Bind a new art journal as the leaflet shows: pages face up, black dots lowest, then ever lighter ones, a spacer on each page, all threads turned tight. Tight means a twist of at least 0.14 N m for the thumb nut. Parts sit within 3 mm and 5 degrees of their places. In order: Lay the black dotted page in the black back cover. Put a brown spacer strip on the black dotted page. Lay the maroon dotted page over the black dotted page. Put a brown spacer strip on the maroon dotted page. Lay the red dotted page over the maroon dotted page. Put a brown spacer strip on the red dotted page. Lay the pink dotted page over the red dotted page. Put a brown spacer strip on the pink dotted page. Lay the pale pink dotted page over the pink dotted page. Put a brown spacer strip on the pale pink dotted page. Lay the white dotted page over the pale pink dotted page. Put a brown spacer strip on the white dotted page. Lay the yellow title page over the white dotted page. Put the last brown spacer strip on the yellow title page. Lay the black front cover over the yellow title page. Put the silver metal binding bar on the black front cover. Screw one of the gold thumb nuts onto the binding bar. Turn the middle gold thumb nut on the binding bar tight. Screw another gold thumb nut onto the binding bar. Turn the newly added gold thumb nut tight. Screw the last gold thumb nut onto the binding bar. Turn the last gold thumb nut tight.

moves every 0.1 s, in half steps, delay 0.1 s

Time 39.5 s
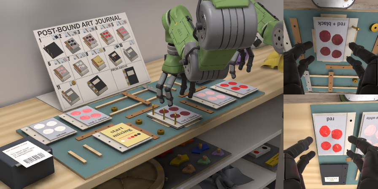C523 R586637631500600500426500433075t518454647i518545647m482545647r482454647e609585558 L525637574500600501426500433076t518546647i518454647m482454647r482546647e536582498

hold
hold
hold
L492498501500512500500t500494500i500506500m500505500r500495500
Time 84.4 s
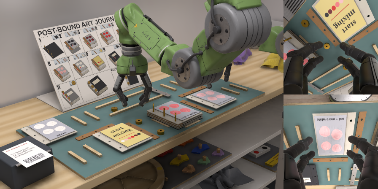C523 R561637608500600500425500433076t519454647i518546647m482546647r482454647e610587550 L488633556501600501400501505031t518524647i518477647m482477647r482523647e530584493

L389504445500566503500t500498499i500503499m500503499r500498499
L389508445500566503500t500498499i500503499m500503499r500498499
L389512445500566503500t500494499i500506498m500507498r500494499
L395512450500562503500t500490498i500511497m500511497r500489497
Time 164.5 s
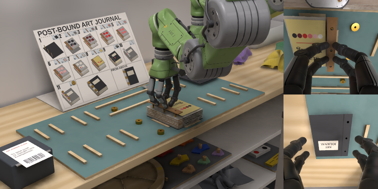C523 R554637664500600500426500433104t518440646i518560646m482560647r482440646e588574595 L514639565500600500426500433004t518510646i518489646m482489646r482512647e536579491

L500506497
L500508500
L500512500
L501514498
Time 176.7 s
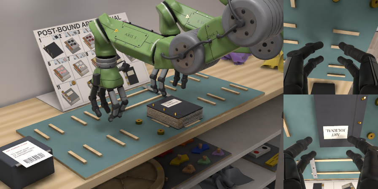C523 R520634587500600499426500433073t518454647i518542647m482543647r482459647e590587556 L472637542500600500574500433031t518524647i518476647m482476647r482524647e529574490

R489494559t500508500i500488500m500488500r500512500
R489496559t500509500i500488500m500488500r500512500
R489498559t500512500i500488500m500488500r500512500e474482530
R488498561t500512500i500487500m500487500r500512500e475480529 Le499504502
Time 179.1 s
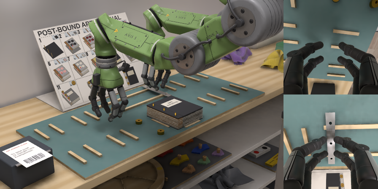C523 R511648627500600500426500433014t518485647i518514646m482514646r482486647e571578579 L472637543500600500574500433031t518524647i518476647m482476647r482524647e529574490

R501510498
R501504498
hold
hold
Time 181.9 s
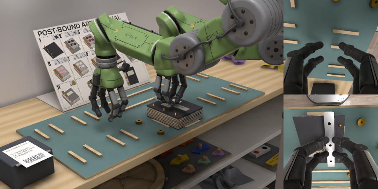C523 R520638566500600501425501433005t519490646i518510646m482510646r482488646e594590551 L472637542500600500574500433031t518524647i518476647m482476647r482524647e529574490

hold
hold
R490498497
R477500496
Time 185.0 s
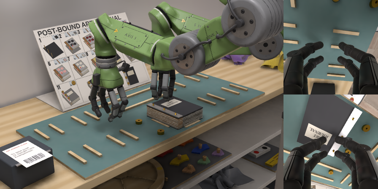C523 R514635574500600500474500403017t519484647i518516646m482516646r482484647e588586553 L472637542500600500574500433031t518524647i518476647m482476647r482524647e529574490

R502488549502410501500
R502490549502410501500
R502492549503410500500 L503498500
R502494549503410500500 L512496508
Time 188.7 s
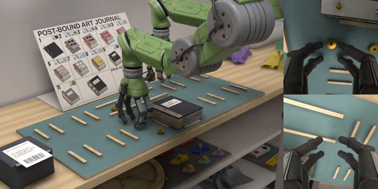C523 R515637621500600500553500585032t519476647i518524646m482524646r482476647e576570574 L491651560500600500574500433032t518524647i518476647m482476647r482524647e530578494

hold
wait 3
Lt500499500i500501500m500501500r500499500
L501500498t500493500i500505500m500505500r500493500
Lt500495500r500490500
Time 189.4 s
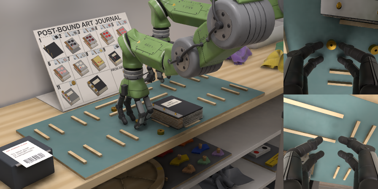C523 R515637621500600500553500585032t518476647i518524646m482524646r482476647e576570574 L491652560500600500574500433031t518523647i518477647m482476647r482524647e530578494

Lt500495500i500505500m500505500r500495500
Lt500495500i500505500m500505500r500494500
Li500505500m500505500r500496500
Lt500499499i500503499m500502499r500497499
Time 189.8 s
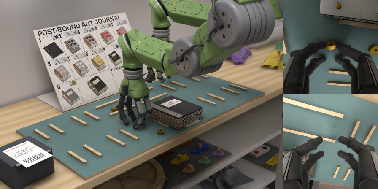C523 R515637621500600500553500585032t518476647i518524646m482524646r482476647e576570574 L491652560500600500574500433019t518517647i518482647m482482647r482518647e530578494

Lt500495497i500509496m500507497r500490496
Lt500490496i500515494m500512495r500486494
Lt500489495i500516493m500513494r500486494
Lt500488496i500516494m500510496
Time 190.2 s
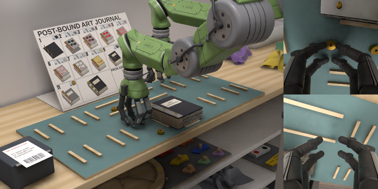C523 R515637621500600500553500585032t518476647i518524646m482524646r482476647e576570574 L491652560500600500574500433016t518516646i518484646m482491643r482507643e530578494

Lr500494498
hold
L501492498
L501484498
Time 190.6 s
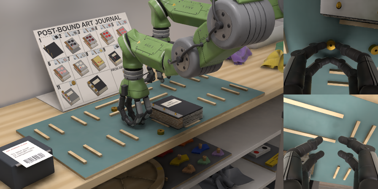C523 R515637621500600500553500585032t519476647i518524646m482524646r482476647e576570574 L491652560500600500574500433016t518516646i518484646m482493643r482505643e530578494

L501474498
L501464498
L501446498
L503430500
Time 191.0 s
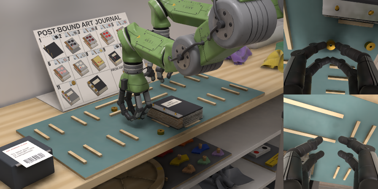C523 R515637621500600500553500585032t519476647i518524646m482524646r482476647e576570574 L491646560500600500574500433016t518516646i518484646m482493643r482505643e531577494

L511440502
L523466507498502499500
L548486512498506499500
L575490520500508500500
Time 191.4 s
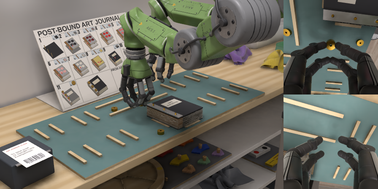C523 R515637621500600500553500585032t519476647i518524646m482524646r482476647e576570574 L494636561500600500573500432016t518516646i518484646m482493643r482505643e532573493

L594498523500510500500
R503498500 L597506525500510500500
L578512519498510499500
L552512513
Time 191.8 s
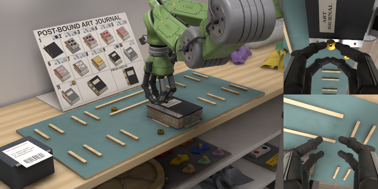C523 R515637621500600500553500585032t518476647i518524646m482524646r482476647e576570574 L512636566499600500568501427016t518516646i518484646m482493643r482505643e535572492

L526508506501502498500
L510502501
hold
hold
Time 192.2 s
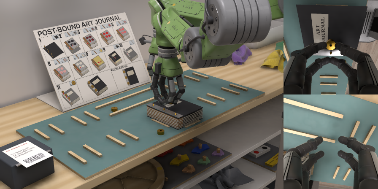C523 R515637621500600500553500585032t519476647i518524646m482524646r482476647e576570574 L517638567499600500567500426016t518516646i518484646m482493643r482505643e536572492

L489498488
L477500478
L472502474
L475502476
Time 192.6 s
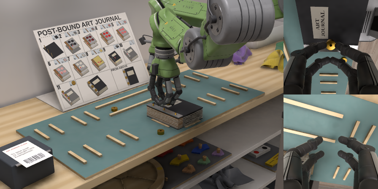C523 R515637621500600500553500585032t518476647i518524646m482524646r482476647e576570574 L514638564500600500567500426016t518516646i518484646m482493643r482505643e536572490

L485502484
L495504490
L500504497
L501506498
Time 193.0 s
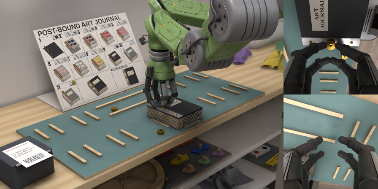C523 R515637621500600500553500585032t518476647i518524646m482524646r482476647e576570574 L511639561500600500567500426016t518516646i518484646m482493643r482505643e536573488

L501506498
L501506498
L501504498
L503504500
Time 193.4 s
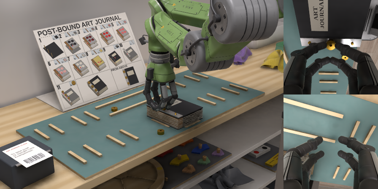C523 R515637621500600500553500585032t519476647i518524646m482524646r482476647e576570574 L511640561500600500567500426016t518516646i518484646m482493643r482505643e536573488

hold
hold
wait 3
L496500505500548500500
L492500512500596500500e494518516
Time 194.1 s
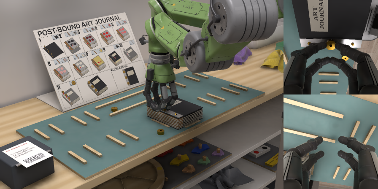C523 R515637621500600500553500585032t518476647i518524646m482524646r482476647e576570574 L511641561500600500567500426016t518515646i518484646m482493643r482505643e536573488

Re497498500 L494500516500620500500e493520520
Re499492502 L497500519500622500500e494520519
L503500518500622500500
L507500516500622500500
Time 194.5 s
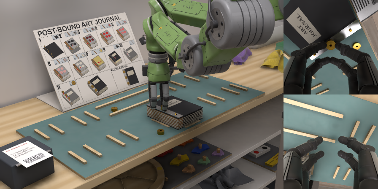C523 R515637621500600500553500585032t518476647i518524646m482524646r482476647e576569574 L510641565500600500497500400016t518516646i518484646m482493643r482505643e535577492

L510500516500622500500
L512500513502622501500
L518500510502622501500
L518498507500622500500
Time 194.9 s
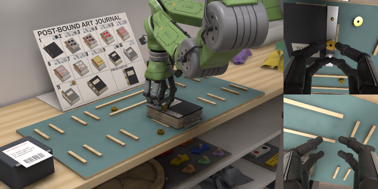C523 R515637621500600500553500585032t518476647i518524646m482524646r482476647e576569574 L511641568500600500422500438016t518515646i518484646m482493643r482505643e534579494

L519500503500620500500
L520500498500620500500
L521500494500622500500
L518500492500622500500
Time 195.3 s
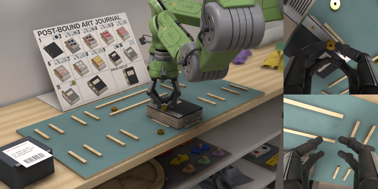C523 R515637621500600500553500585032t518476647i518524646m482524646r482476647e576569574 L515641569500600500402500519016t518515646i518484646m482493643r482505643e535582495

L516500487500622500500
L513500485500622500500
L510500482500622500500
L506500481500614500500
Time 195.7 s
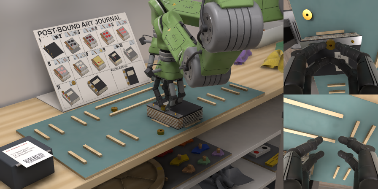C523 R515637621500600500553500585032t519476647i518524646m482524646r482476647e576569574 L518641567500600500452500588016t518515646i518484646m482493643r482505643e536585492

L502500489500572500500
L501500496500528500500
hold
hold
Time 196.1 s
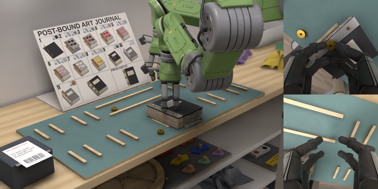C523 R515637621500600500553500585032t518476647i518524646m482524646r482476647e576569574 L519641565500600500504500600016t518515646i518484646m482493643r482505643e536586490

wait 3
L501498498t500494498i500509497m500504499r500497499
L500496500500494500500t500499500i500501500m500501500r500499500
L500492506500456500500t500501500i500499500m500499500r500501500
L498486511500414500500t500501500i500499500m500498500r500502500
Re499498502 L495486515501390498500t500502500i500498500m500498500r500502500e496490517
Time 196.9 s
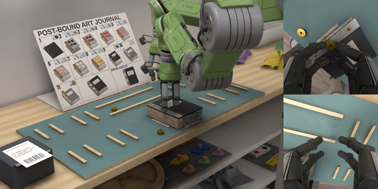C523 R515637621500600500553500585032t518476647i518524646m482524646r482476647e576569574 L519640565500600500492500600018t518516647i518482647m482492643r482506643e536586491

L492490512500386500500t500503500i500497500m500496500r500504500
L491496511500384500500t500504500i500497500m500492502r500510502
L487498510500384500500m500491503r500511503
L485498505500386500500t500502500m500492503r500510503
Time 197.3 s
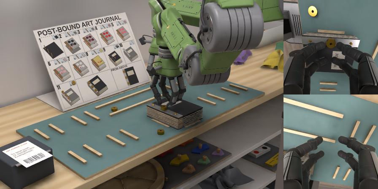C523 R515637621500600500553500585032t519476647i518524646m482524646r482476647e576569574 L517638568500600500423500563023t518519647i518480647m482488644r482510643e535583494

L485498503500386500500i500499500m500494502r500507502
L483498498502386501500
L483498496502384501500m500498500
L487500491500386500500
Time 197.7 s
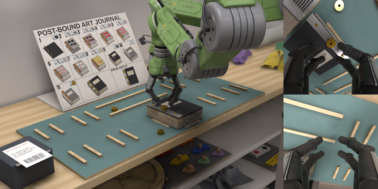C523 R515637621500600500553500585032t518476647i518524646m482524646r482476647e576569574 L514638569500600500401500486026t518521647i518479647m482480647r482520646e535580495

L486500488500386500500
L489500485500386500500
L492498485500384500500e501490490
L496498483500384500500e502492489
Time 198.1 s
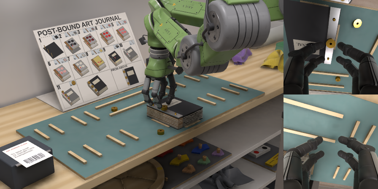C523 R515637621500600500553500585032t518476647i518524646m482524646r482476647e576569574 L511638567500600500443500418027t518521647i518479647m482479646r482521647e534577494

Re497504500 L498498480500386500500e503490487
L501500480500386500500e505490485
L506500481500386500500
L509498484500386500500
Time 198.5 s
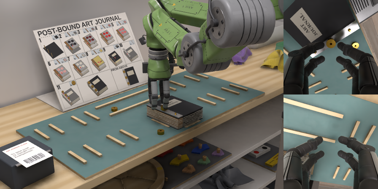C523 R515637621500600500553500585032t519476647i518524646m482524646r482476647e576569574 L510638564500600500521500402027t518521647i518478647m482479646r482521647e535575491

L513500485500386500500
L515504489500384500500
L516510490500392500500
L512508495500430500500
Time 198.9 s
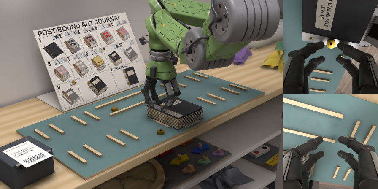C523 R515637621500600500553500585032t519476647i518524646m482524646r482476647e576569574 L512639561500600500586500449027t518521647i518478647m482479646r482521647e536572488

hold
hold
hold
Lt500495500i500505500m500505500r500495500
L500500497
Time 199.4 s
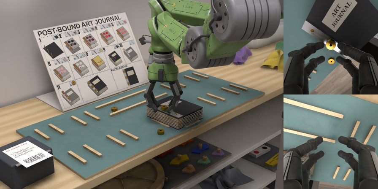C523 R515637621500600500553500585032t518476647i518524646m482524646r482476647e576569574 L513640560500600500597500477027t518521647i518478647m482479646r482521647e537571487

L500502497t500495500i500505500r500495500
L498504499500506500500t500499500i500501500m500501500r500499500
L493502502500544500500t500496498i500505498m500505498r500495498
L488502505500588500500t500492497i500510496m500509496r500491496
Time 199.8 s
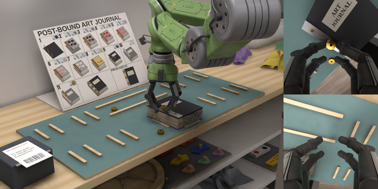C523 R515637621500600500553500585032t518476647i518524646m482524646r482476647e576569574 L513640560500600500597500476019t518518647i518482647m482483646r482516647e536571487

L487500510502610501500t500490496i500513495m500512495r500488495
L488498511502614501500m500508497r500492497
L491498513500616500500t500490496m500505498r500495498
L494498516500616500500
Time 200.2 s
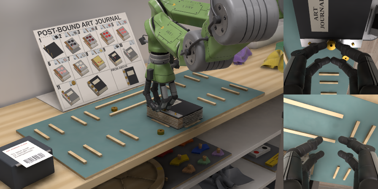C523 R515637621500600500553500585032t518476647i518524646m482524646r482476647e576569574 L511641562500600500559500419016t518516646i518485646m482493642r482507642e536573489

L498498517500614500500t500491497m500503499r500497499
Re499498502 L501498517502614501500e496520517
L505498515502616501500
L508498515500616500500
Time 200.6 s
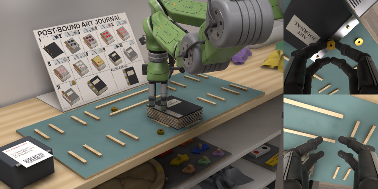C523 R515637621500600500553500585032t519476647i518524646m482524646r482476647e576569574 L510641566500600500480500402016t519516646i518485646m482493642r482506643e535576492

L512500513500614500500
L515500510500614500500
L518500507500616500500
L517498504500616500500
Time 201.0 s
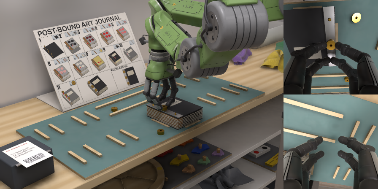C523 R515637621500600500553500585032t518476647i518524646m482524646r482476647e576569574 L512641568500600500415500448015t519516646i518484646m482493642r482506643e534579495

L518500500500614500500
L518500497500614500500
L518498494500614500500
L516500490500616500500
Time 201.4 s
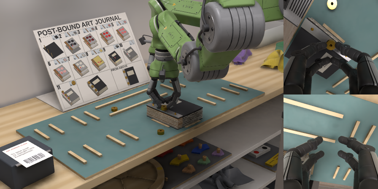C523 R515637621500600500553500585032t518476647i518524646m482524646r482476647e576569574 L515641569500600500404500527015t519516646i518484646m482493642r482506643e535582495

L515500486500616500500
L511500484500614500500
L507500482500614500500
L504500483500608500500
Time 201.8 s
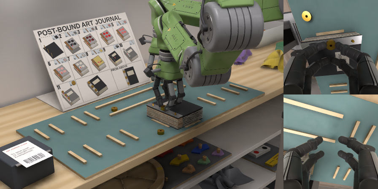C523 R515637621500600500553500585032t519476647i518524646m482524646r482476647e576569574 L518641567500600500454500589015t519516646i518484646m482493642r482506643e536584492

L502500489500570500500
hold
L501498498500504500500
hold
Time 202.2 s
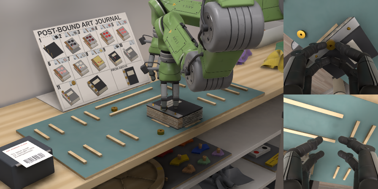C523 R515637621500600500553500585032t519476647i518524646m482524646r482476647e576569574 L519641565500600500504500600015t519516646i518484646m482493642r482506643e536586490

hold
Lt500493498i501509497m500502500r500498500
L500496500500492500500t500498499i500503499m500501500r500499500
L500492506500454500500t500501500i500499500m500499500r500501500
L498490511500412500500t500501500i500499500
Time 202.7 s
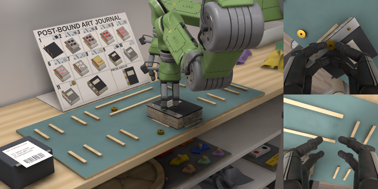C523 R515637621500600500553500585032t519476647i518524646m482524646r482476647e576569574 L519641565500600500499500600017t519516647i518484646m482493643r482507643e536586490

L495490515500390500500t500502500i500498500m500498500r500502500
L493492515500386500500t500503500i500497500m500497500r500503500e496488517
L490494512500386500500t500504500i500496500m500492502r500508502e495490515
L488496508500386500500m500490502r500510502e495492512
